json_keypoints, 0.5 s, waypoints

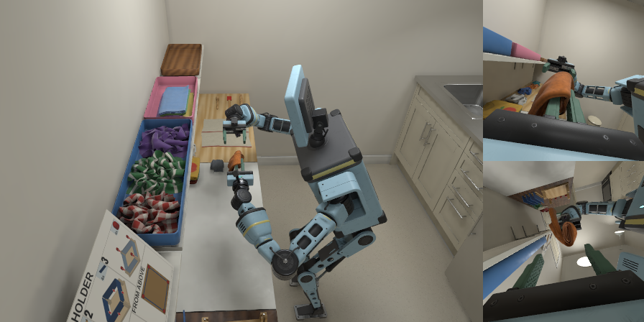R 472 -123 395, 1 99 -14, -100 1 1, 79. L 455 1 368, 0 -99 17, -100 0 2, 13. Base. Camera 516 1232 1348, -5 -78 -62, -100 4 2
{"right": {"points": [470.4, -241.8, 411.5, 521.0, -123.5, 394.3, 422.0, -122.5, 395.0]}, "left": {"points": [454.9, 118.9, 347.1, 438.8, 0.7, 367.9, 471.7, 0.6, 367.2]}, "base": [0.0, 0.0, 0.000]}

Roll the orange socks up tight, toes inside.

{"right": {"points": [466.8, -230.4, 410.6, 516.5, -112.3, 391.8, 419.2, -111.3, 392.8]}, "left": {"points": [454.8, 118.7, 347.5, 439.1, 0.5, 368.4, 470.9, 0.4, 367.7]}, "base": [0.2, 0.0, -0.001]}
